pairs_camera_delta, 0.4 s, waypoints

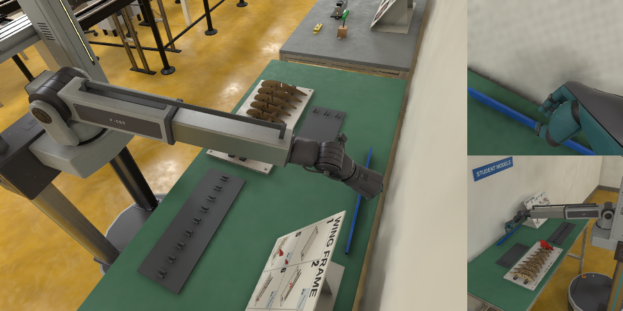R 402 91 879, 26 35 90, 90 25 -36, 17, tips 15 32 121, 24 63 123, 6 63 123, -8 32 78, -18 32 70. Base. Camera 794, -12 -67 -74

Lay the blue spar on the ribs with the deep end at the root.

position x=+2 y=+21 z=+24 rotation rx=+0.0 ry=+0.3 rz=+0.4 grip=+1 thumb thumb_x=+0 thumb_y=+0 thumb_z=+0 index index_x=+0 index_y=+1 index_z=+0 middle middle_x=+0 middle_y=+0 middle_z=+0 ring ring_x=+0 ring_y=+0 ring_z=-1 little little_x=+1 little_y=+0 little_z=+0 | base forward=+0 left=+0 turn_left=+0.0
